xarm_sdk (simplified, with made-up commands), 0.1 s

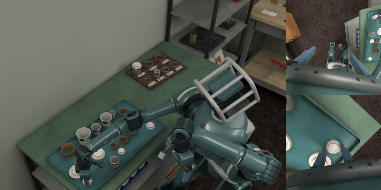R 645 -177 27, 0 0 -100, 31 95 0, 44. L 378 176 428, 0 0 -100, 0 -100 0, 110. Base. Camera 820 736 1422, -34 -66 -67, -90 44 2
right.set_servo_cartesian([645.4, -177.0, 26.7, -180.0, -0.1, 161.8])
right.set_gripper_position(341)
left.set_servo_cartesian([377.6, 175.9, 428.1, 180.0, -0.1, 0.0])
left.set_gripper_position(850)
base.move(0.0, 0.0, 0.0)

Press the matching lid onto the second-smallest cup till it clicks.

right.set_servo_cartesian([645.4, -177.1, 24.7, -180.0, 0.0, 161.8])
right.set_gripper_position(337)
left.set_servo_cartesian([377.5, 175.8, 428.2, 180.0, -0.1, 0.0])
base.move(-0.3, 0.0, 0.0)
